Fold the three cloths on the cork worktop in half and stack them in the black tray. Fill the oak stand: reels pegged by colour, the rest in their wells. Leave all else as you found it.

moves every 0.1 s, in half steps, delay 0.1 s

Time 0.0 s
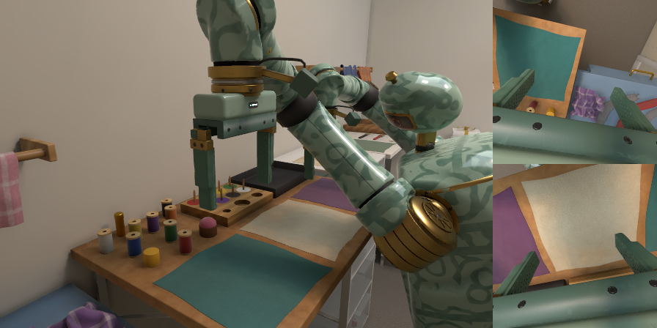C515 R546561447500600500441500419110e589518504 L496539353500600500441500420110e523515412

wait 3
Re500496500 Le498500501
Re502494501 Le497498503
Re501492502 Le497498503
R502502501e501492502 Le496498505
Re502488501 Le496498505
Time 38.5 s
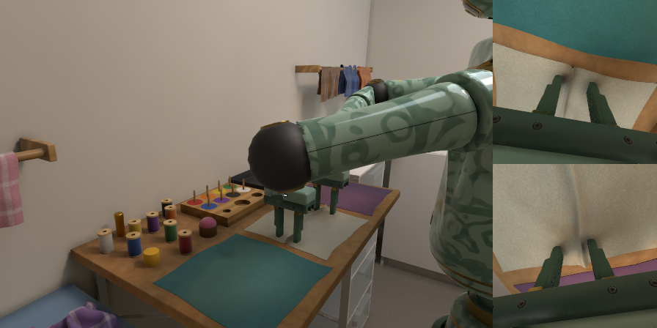C515 R554595462500600500420500560037e602517512 L523595424500600499419501559037e511527354

hold
R500508500500500500500
R500508500500500500495 L500508500499500498495
hold
L500508500500500500500
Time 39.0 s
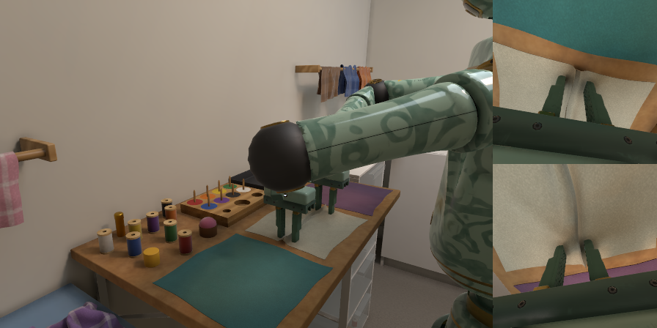C515 R554595462500600500420500560028e602517512 L523595424501600499419501559028e511527355

hold
R502508499500500500495 L499508498500500500495
hold
hold
hold
R500508500499500498495 L500508500500500500495
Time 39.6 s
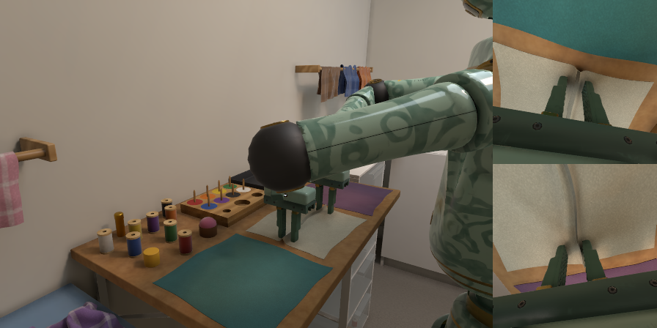C515 R554595462500600500420500560023e602517512 L523595424500600499419501559023e511527354

hold
hold
hold
R500508500500500500495 L500508500499500498494
hold
hold
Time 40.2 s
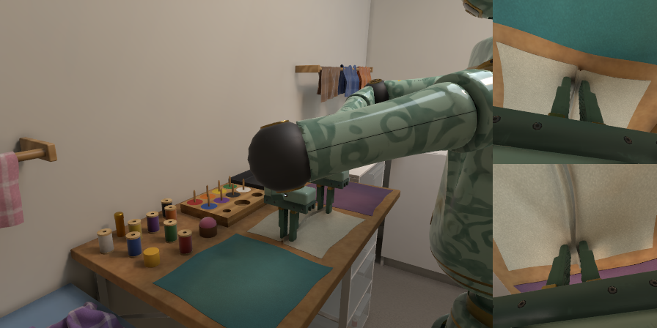C515 R554595462500600500420500560014e602517512 L523595424500600499419501559014e511527355

hold
R503508500500500500495 L499508498502500499496
hold
hold
hold
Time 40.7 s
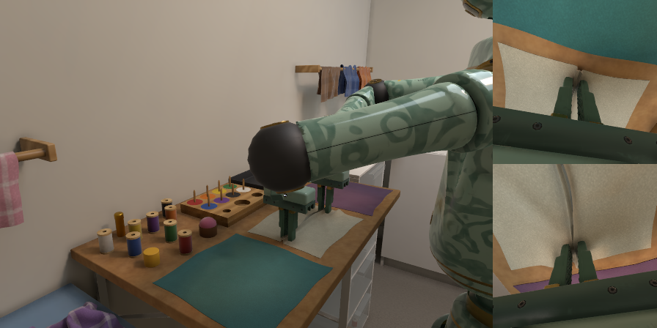C515 R554595462500600500420500560010e602517512 L523595424501600500419501559010e511527354

R502508499499500498497 L499508498500500500497
hold
R500500500500500500500 L500500500500500500503
hold
hold
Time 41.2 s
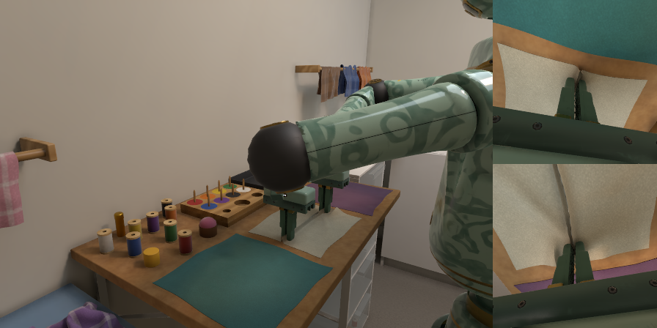C515 R554594462500600500420500560005e602517512 L523595425500600500419501559004e511527354

hold
hold
R500500500500500500495 L500500500500500500495
hold
hold
hold
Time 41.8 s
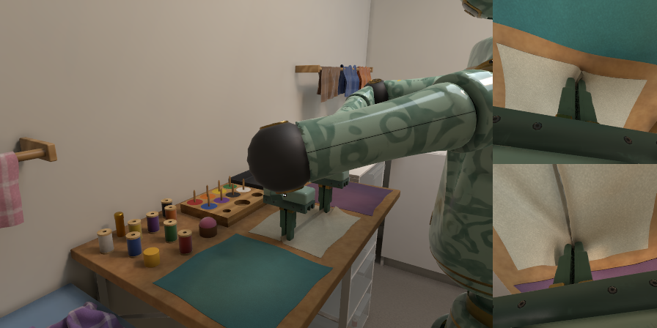C515 R554594462500600500420500560002e602517512 L523595425501600500419501559003e511527354

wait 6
R500502500
hold
hold
R500492500 L499490498
R500480500 L499476498
R500466500 L502464499
R501456502 L502456499
R500454503501498502500 L500454500501500502500
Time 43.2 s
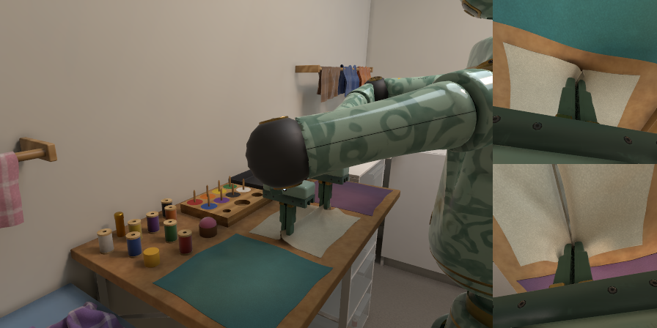C515 R553590462500600499420500560002e602514513 L522590425500600500419500559003e511525354

R498454501 L498452501
R495452504505500504500 L498452501502500506500
R495450506507500507500 L497450502504500509500
R496450508506500508500 L496452505506500508500
R493452510506500508500 L496452508506500508500
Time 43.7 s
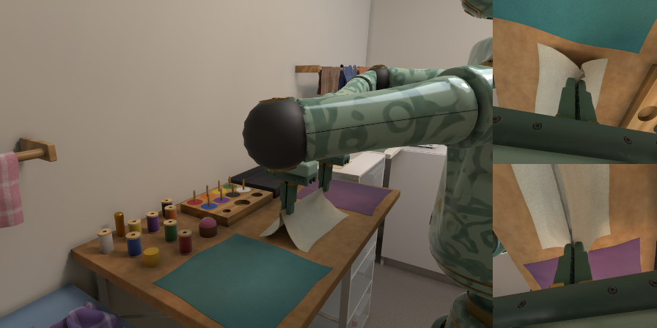C515 R552577463496600503420496559002e603505514 L522577425496600503420495559003e510518353

R491454514506500508500 L494454509506500508500
R491456514507500510500 L493456510506500508500
R490458517508500511500 L493458515508500511500
R489460523511500512500 L491460519511500515500
R487464529512500513500 L489464525509500516500
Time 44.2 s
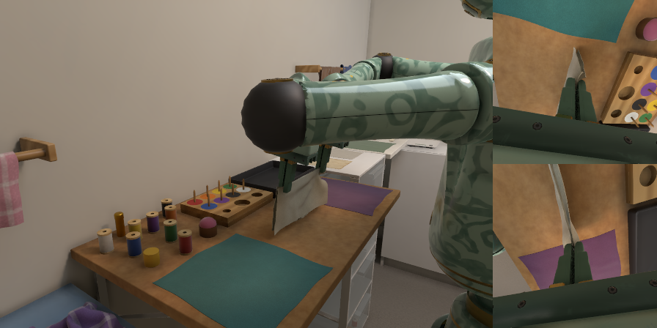C515 R550565467487599508421485559002e606496515 L520565428488599509420485559003e510513353

R486466532512500516500 L486466532509500516500
R487470537511500515500 L486470535511500515500
R489476533508500511500 L488476531509500513500
R490482524507500510500 L490482524507500510500
R493488517506500505500 L493488517505500506500
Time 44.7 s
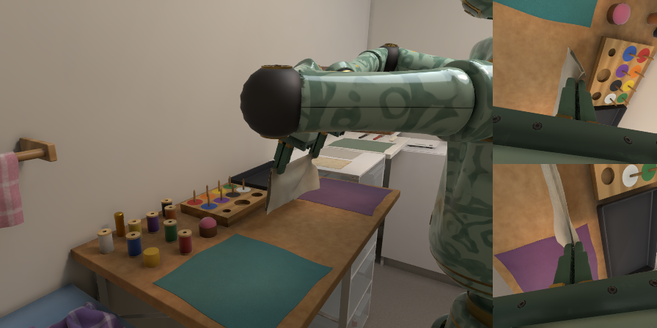C515 R546557476475595518423470557002e610490517 L517556436476595518423470557003e509509358

R497492510504500502500 L496494508
L498498501501500502500
L502498499
hold
hold
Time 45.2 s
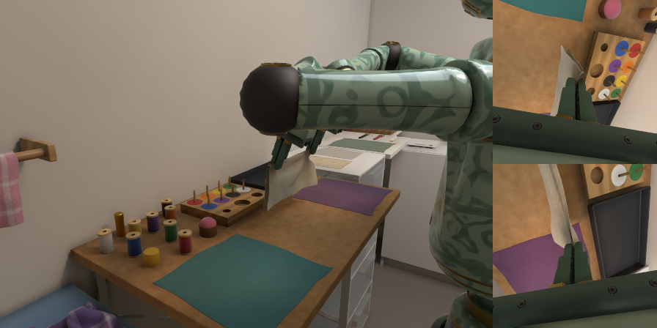C515 R545555478473594520424466556002e611489517 L516555439473594520424466556003e509508359

hold
hold
hold
B500498500
B502489500
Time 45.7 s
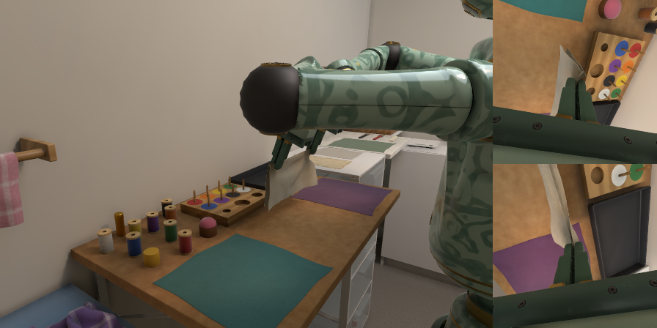C515 R545555478473594520424466556002e611489517 L516555439473594520424466556003e509508359

B506476500
B509463500
B511453500
B513447500
B512448500
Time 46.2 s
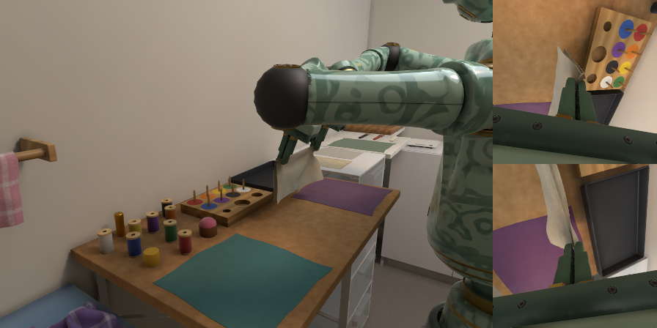C515 R551555493473594520424466556002e617489532 L522555453473594520424466556003e515508374

B511453500
B509463500
B505477500
hold
R500498493
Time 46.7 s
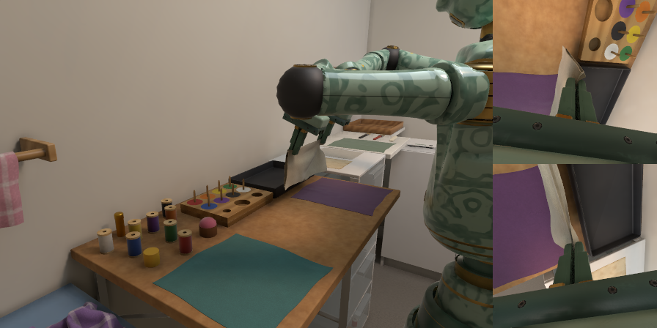C515 R561555514473594520424466556002e626489553 L531555475473594520424466556003e524508394

hold
hold
hold
hold
hold
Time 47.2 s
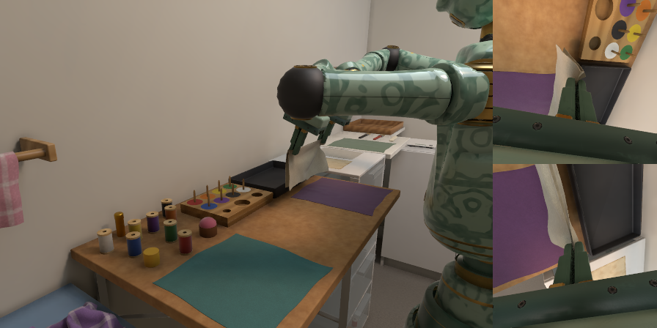C515 R561555514473594520424466556002e627489553 L531555475473594520424466556003e524508395

hold
hold
hold
hold
hold
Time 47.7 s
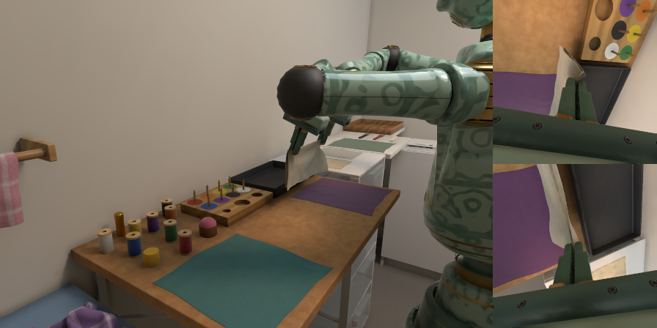C515 R561555514473594520424466556002e627489553 L531555474473594520424466556003e524508395

hold
hold
hold
hold
hold
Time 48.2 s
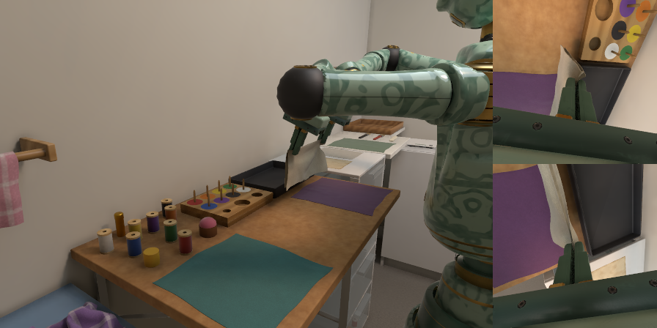C515 R561555514473594520424466556002e627489553 L531555474473594520424466556003e524508395

hold
R505498514 L505498514
R508496531501500502500 L510496530501500502500
R508496549502500503500 L511496546502500503500
R507496557 L507496554504500505500
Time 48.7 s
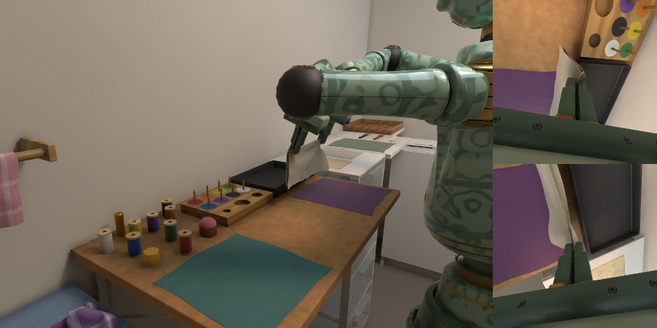C515 R561555517472594520424466555002e629489555 L532555477473594520424466556003e524508398

R498496556502500503500 L500498552
R490496551504502505500 L493498547504500505500
R480496547505502504500 L481498546505500506500
R471498546506500505500 L473498544505500506500
R464498546505500506500 L463498544505500506500
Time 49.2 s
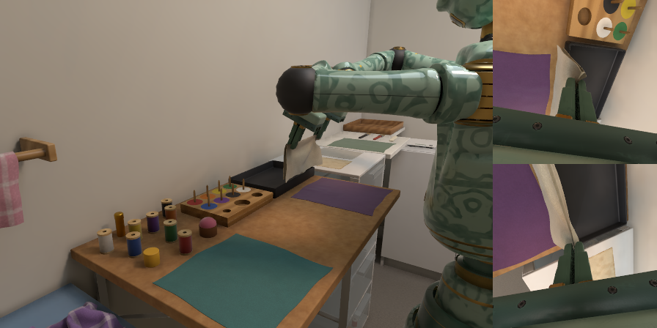C515 R559554531470593523426462555002e635490559 L531554491469592523426462555003e525508410

R461498545505500506500 L459498545505500506500
R459498542505500506500 L456498542505500506500
R455500537505500506500 L453500537505500506500
R454502536505500506500 L451502535505500506500
R453504534 L453504534504500505500
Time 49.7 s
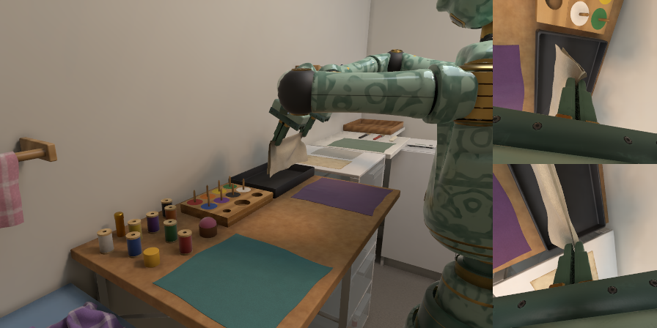C515 R548554543465590526428457554002e633492559 L520554503465590526427457553003e527509418

R453506534504500505500 L452508533504500505500
R455510533505500506500 L452510533505500506500
R455512533505500506500 L452512533505500506500
R456514532504500505500 L454514531504500505500
R458518531504500505500 L456518532504500505500
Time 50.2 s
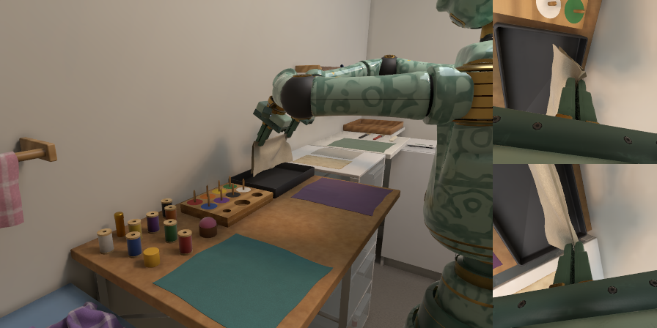C515 R535557553462588528429452552002e627497555 L507557513462588528429452552003e529512425

R460522529 L458520528
R464522526 L463524524
R471522521 L470522520
R479518515 L476518515
R487512509 L484514509
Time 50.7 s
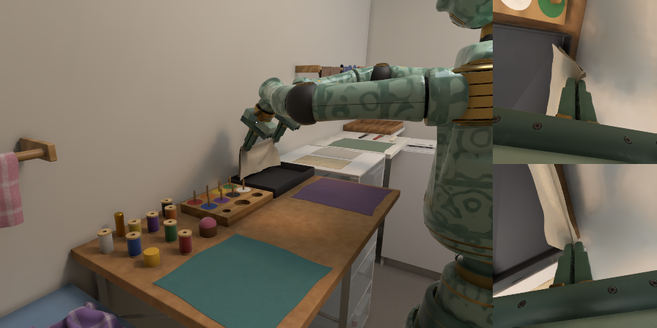C515 R525563561460587529430451552002e619504550 L497563521461587529430451552003e533516433

R495506504 L492506503501500502500
R498500501 L497500500
hold
hold
hold
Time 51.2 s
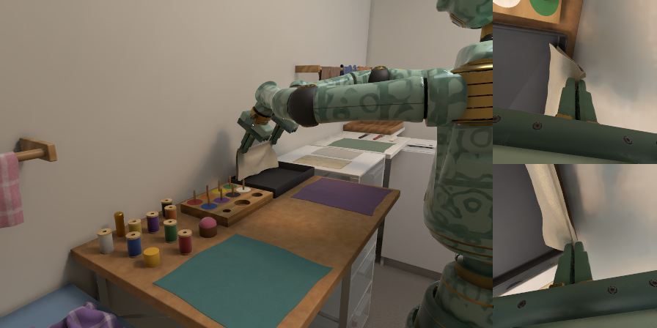C515 R523565562460587529430450552002e617506548 L495565522460587530430450551003e535518435

hold
hold
hold
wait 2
R503504498 L502504496
R506510495 L506510495
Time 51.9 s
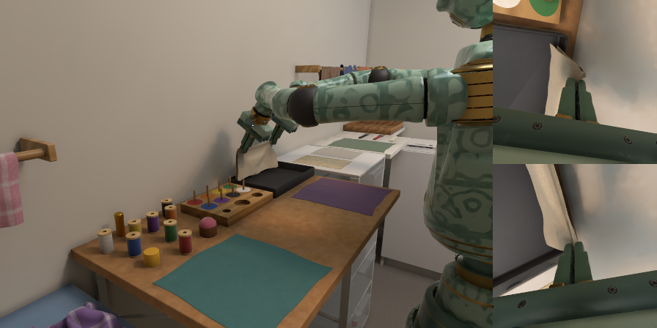C515 R523565562460587529430450552002e617506548 L495565522460587530430450552003e534518435

R512514493503500500500 L511514492
R516518491 L515518489
R517518490 L516520488
R519518489 L516518488
R521516487 L517514485e493500483
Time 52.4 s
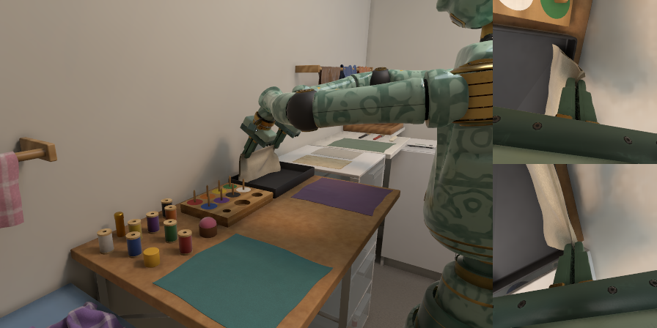C515 R526569560459586530430450551002e620507550 L498570520460587530430450551003e533520432

R519514486 L520514483e491496481
R519514486 L521514485e493496483
R521514487 L520514483e492498486
R521516487 L518514484e494500485
R521516487 L519514486
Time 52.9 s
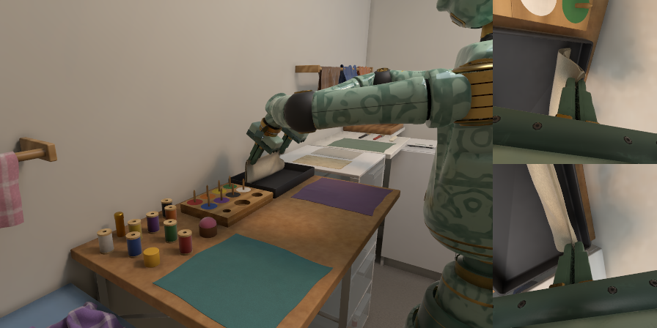C515 R531574556459586530430450551002e623508553 L503574516460587530430450551003e531520428

R519516486499502498500 L517516485499500498500
R518516487 L518518484
R518516487500500497500 L518518487497500500500
R519516489499500496500 L518518487497500500500
R519518489 L518518487498500497500
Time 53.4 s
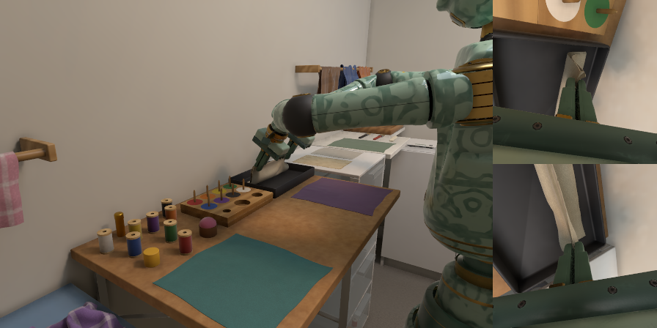C515 R536578552461587530430451552002e625509555 L507578513460587529430451552003e530522425

R517518490499500498500 L517518485
R516520488499500498500 L517518485499500498500
R518520487499500498500 L517518485499500498500
R519520489499500498500 L516520488499500498500
R517518490499500498500 L516520488499500498500
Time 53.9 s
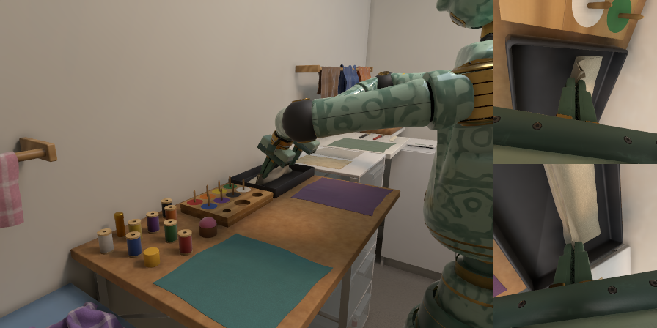C515 R540584549462588528429453552002e626511556 L512584509462588528429453553003e530525422

R517520490499500498500 L515520487499500498500
R515520489499500498500 L515520487499500498500
R513518491 L515518489497500500500
R512516493500500497500 L511516492497500500500
R511512495 L508512494499500498500
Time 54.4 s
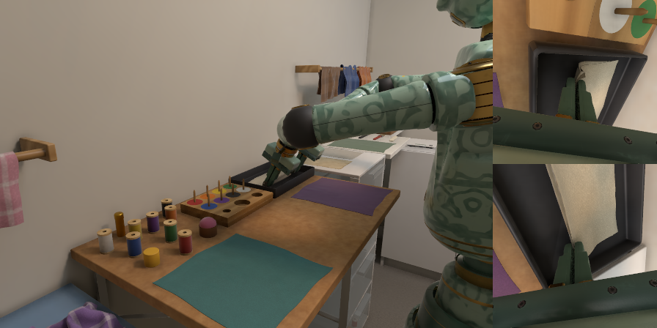C515 R544589546463589527428455553002e628513557 L516589506464589527428455553003e530528420

R506508495 L505506494
R503504498500502500500 L502502496
hold
hold
hold
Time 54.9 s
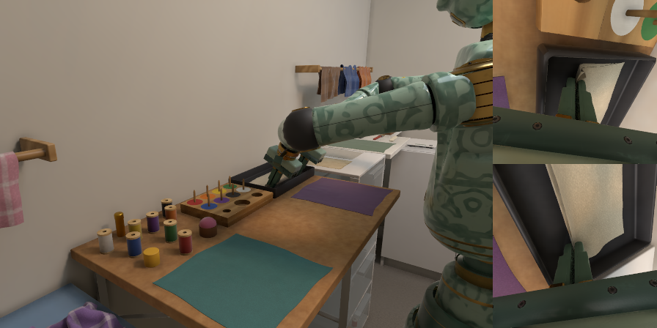C515 R546591545464590527428456554002e628514557 L517591505464590526428456554003e530529420

hold
R503498500499498498513 L502498499500498500513
L502498499499498498500
L503498500
R502498499 L503498500
R505496496498500497500 L505496496499500498500
R508494494495500494500 L508494494495500494500
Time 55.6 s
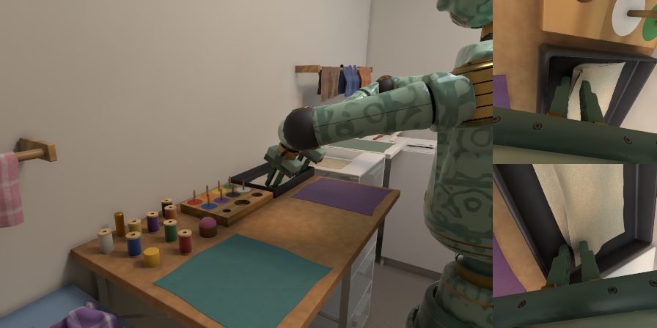C515 R546591546465590526427456553015e628514557 L518591505465590525427457553016e530529420

R511492492494500492500 L511492492493500490500
R513492491493500490500 L513492491493500490500
R513490491492500489500 L513490491493500490500
R510486490492500489500 L511486492492500489500
R510480490493500490500 L511480492493500490500
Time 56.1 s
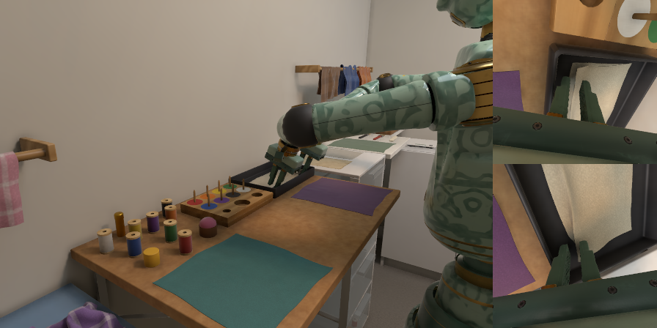C515 R549590544473594521424466555015e628512558 L520590503472594520424465555016e530527421

R511474492494500492503 L511476492492500493503
R511466492494500492500 L511468492492500493500
R513462491494500492503 L514462492494500492504
R517462490495500494500 L517460490495500494500
R523464488495500494508 L523464488495500494508
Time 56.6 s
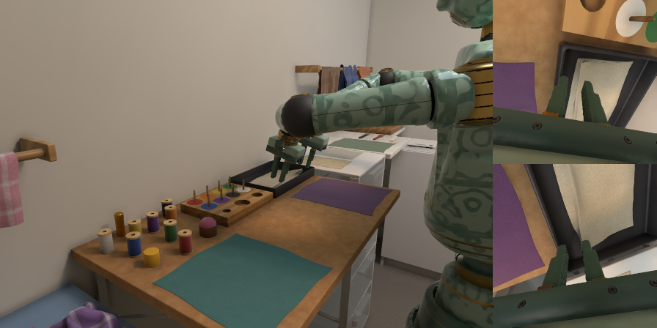C515 R552582541480597515422475557021e628507558 L523582501480597514422475557022e529521421

R533458484494502492500 L532458486495500494500
R540452481494502492507 L540454483494500492507
R546456479493500490500 L545458477493500490500
R547468476493500490505 L548470475493500490505
R547484473493500490500 L548484475493500490500
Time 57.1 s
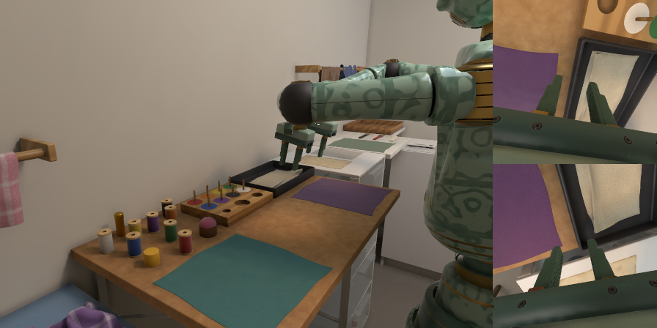C515 R561571537487599510421484559036e633499560 L533571497487599510421484558037e528514420

R550496471494500492505 L549494472494500492505
R552500470494500492500 L552500470494500492500
R551500468494500492504 L554502468494500492504
R552504467494500492500 L555506467494500492500
R554508466495500494503 L554508466492500493503
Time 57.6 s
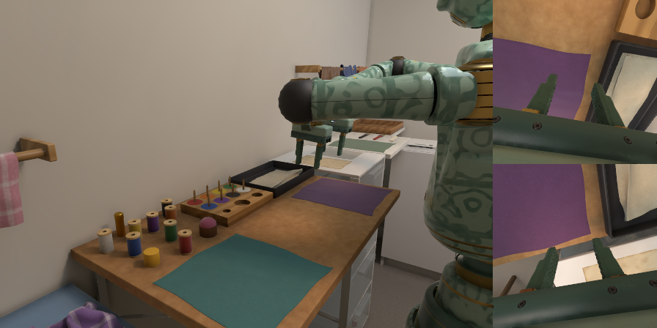C515 R575569529494600504420493559050e639497563 L546569489494600505420493559051e527514418

R551510468495500494500 L551510468495500494500
R545512470495500494500 L546512469496500495500
R534510475498500494500 L534510475496500495500
R523508484 L523508484
R511504492499500498500 L514504492
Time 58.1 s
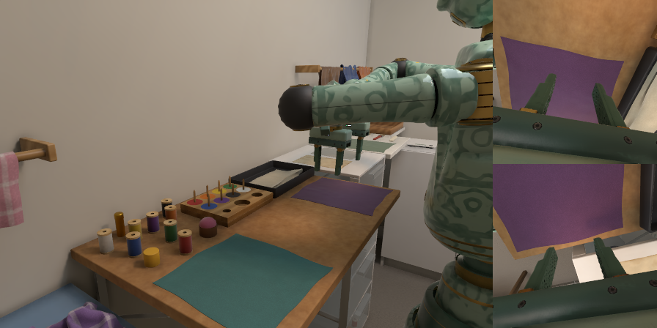C515 R587572521500600501420499559053e642499565 L559572481499600500419499559054e527517416

R505502496
R502500499 L502500499
hold
R502500499 L500502500
R504512499 L504510499499500498500
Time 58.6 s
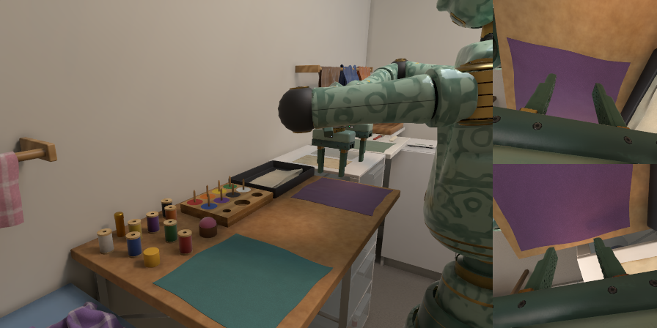C515 R589572520500600500420500559053e643499565 L561573480500600500419500559054e527518416

R509526499 L508524497
R512538499 L508538497
R512546499 L510546497
R509550499 L509550499e503524500
R506552498 L506550498
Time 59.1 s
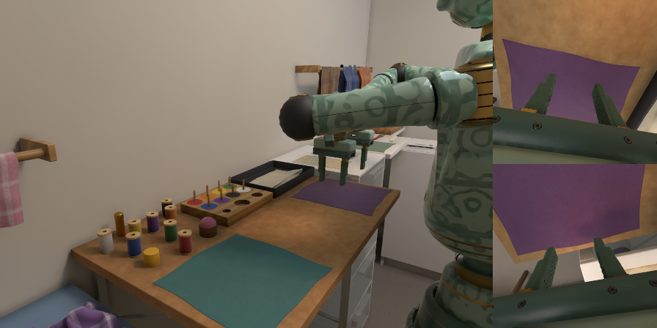C515 R591580520500600500420500559053e643504566 L562580480500600499419501559054e528523416

R502546499 L502546499
R502538499 L500540500
R502528499 L502530499
R502518499 L502520499
R500510500 L502510499499500498500
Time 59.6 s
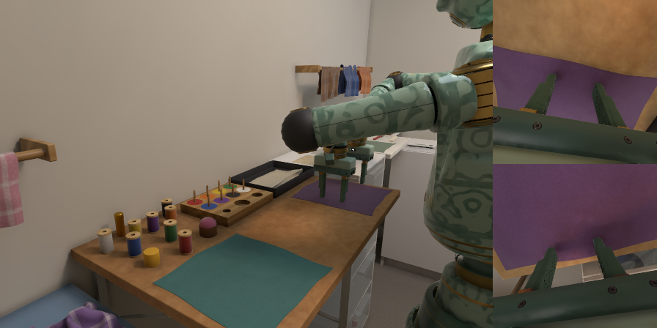C515 R591592519501600500420500559053e641511566 L563592479500600499419501559054e529529416

hold
L500498500
hold
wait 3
R501498502
hold
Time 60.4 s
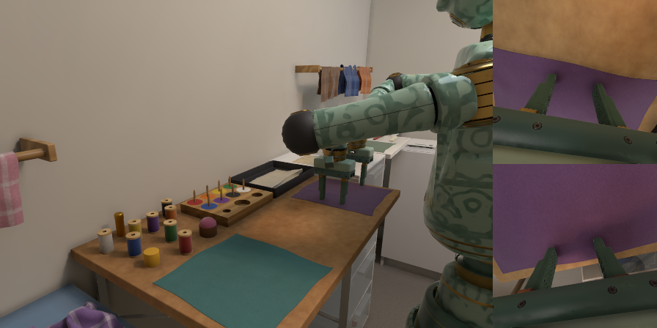C515 R591593519500600500420500559053e641512566 L563594479501600499419501559054e529530416

R502498499
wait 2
R500500500 L500502500
R500504500 L500504500
R500506500 L502506499
R502506499 L502506499
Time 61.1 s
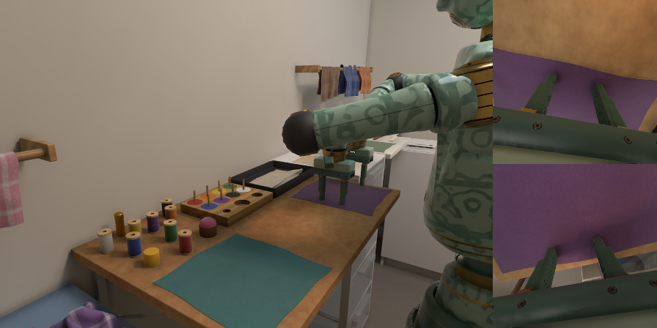C515 R591594520500600500420500559053e641512566 L563594479501600499419501559054e529530416

R502508499 L502508499
R502508499 L502508499
R500508500499500498500
hold
hold
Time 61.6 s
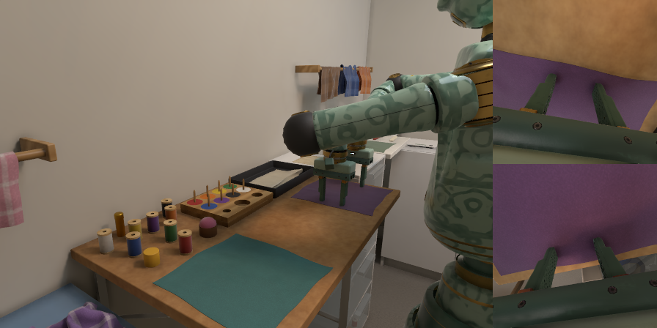C515 R591595520501600500420500559053e641513565 L563595479500600499419501559054e529530416

hold
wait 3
L502508499502500499500
R500506500500500500495 L502508499502500499495
hold
hold
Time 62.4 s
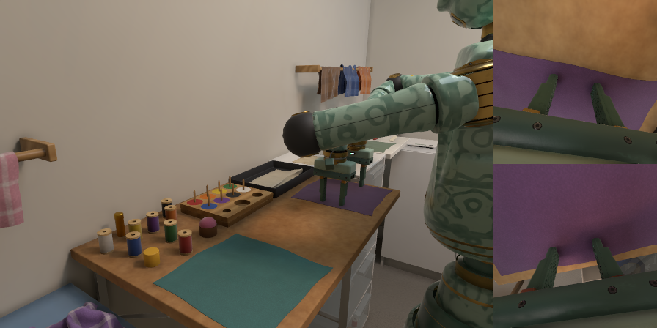C515 R591595520500600500420500559049e641513565 L563595479500600500419501559049e529531416

hold
R502508499500500500495 L500508500500500500494
hold
hold
hold
R500506500500500500494 L500506500500500500495
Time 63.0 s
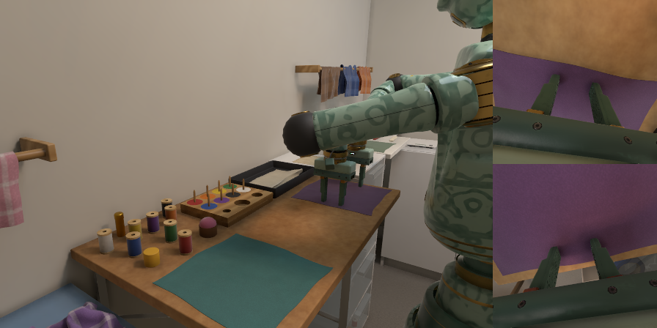C515 R591595519500600500420500559044e641513565 L563595479500600499419501559044e529531416

hold
R501508502 L498508501
hold
R501506502500500500495 L500508500500500500494
hold
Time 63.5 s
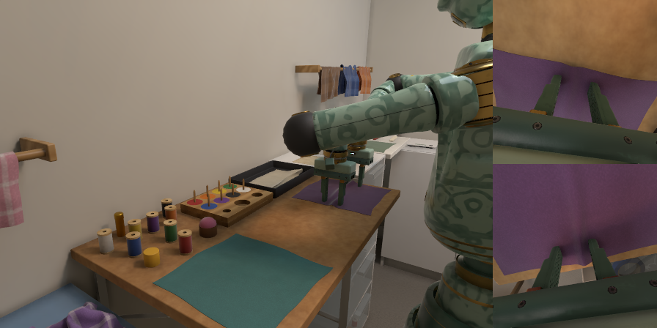C515 R591595519500600500420500559035e641513565 L563595479500600499419501559034e529531416

R500508500
hold
R501508502500500500494 L500508500502500499495
hold
hold
hold
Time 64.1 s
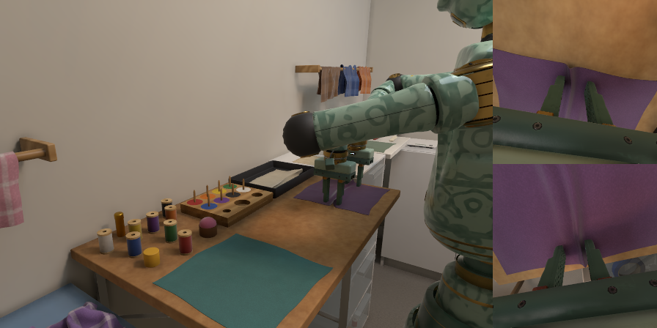C515 R591595519500600500420500559029e641513565 L563595479500600500419500559030e529531416

R501506502500500500495 L498508501500500500494
hold
R500508503
hold
R501508502500500500494 L500506500500500500495
hold
